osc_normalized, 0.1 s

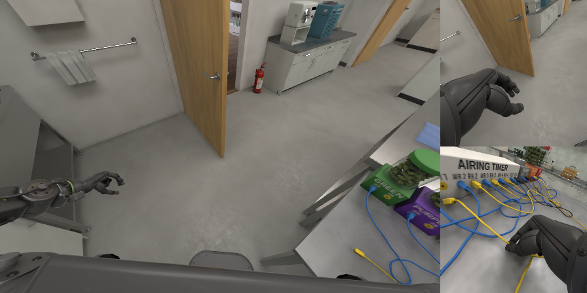R 84 -688 12, 31 -23 -92, -60 -80 0, 0, tips 14 34 105, 14 42 105, 5 38 52, -8 35 48, -18 35 43. L 334 402 140, 3 -38 -93, -100 -8 0, 21, tips 12 -22 105, 20 -56 106, 5 -56 105, -8 -34 56, -18 -33 50. Base. Head 4 50. Camera 127 7 657, 64 4 -77, 7 -100 0

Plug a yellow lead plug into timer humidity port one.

[-0.001, -0.002, -0.002, 0.000, 0.000, 0.000, 1.00, 0.000, 0.000, 0.000, 0.000, 0.000, 0.000, 0.000, 0.000, 0.000, -0.006, 0.005, -0.005, 0.000, 0.000, 0.000, -0.002, -0.003, 0.002, 0.000, 0.000, 0.000, 0.48, 0.000, 0.000, 0.000, 0.000, 0.000, 0.000, 0.000, 0.000, 0.000, 0.000, 0.000, 0.000, 0.000, 0.000, 0.000, 0.000, 0.000, 0.000, 0.000, 0.000]
